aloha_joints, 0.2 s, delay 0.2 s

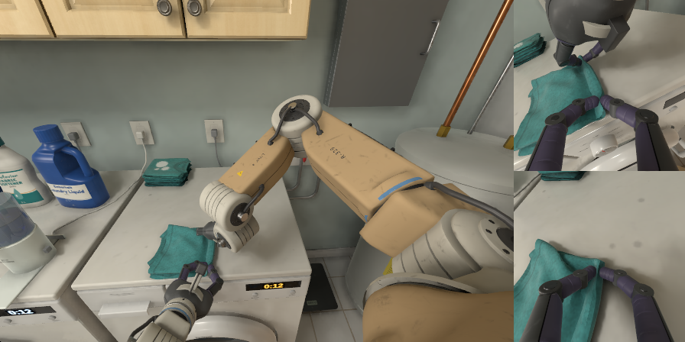R joints 105 26 -126 120 -71 -49 -54, 484 -274 28, 71 -16 -69, -41 -88 -22, 2, tips 0 -11 145, 0 7 143. L joints 34 -7 -73 91 6 -51 100, 398 -195 23, 58 -67 -46, -81 -49 -31, 0, tips 0 9 144, 0 -7 144. Torso joints 457. Base. Head -45 31. Camera 89 -65 499, 60 -60 -52, -70 -71 0
[0.596, -0.114, -1.270, 1.580, 0.100, -0.884, 1.751, 0.00, 0.000, 0.009, 0.144, 0.000, -0.007, 0.144, 1.834, 0.459, -2.193, 2.097, -1.243, -0.858, -0.951, 0.02, 0.000, -0.011, 0.145, 0.000, 0.007, 0.143, 0.457, 0.000, 0.000, 0.000, -0.780, 0.549]

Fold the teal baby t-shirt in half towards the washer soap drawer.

[0.590, -0.120, -1.205, 1.616, 0.028, -0.918, 1.775, 0.00, 0.000, -0.005, 0.137, 0.000, 0.014, 0.132, 1.879, 0.435, -2.166, 2.095, -1.305, -0.766, -0.916, 0.00, 0.000, 0.005, 0.136, 0.000, -0.013, 0.132, 0.457, 0.000, 0.000, 0.000, -0.779, 0.549]
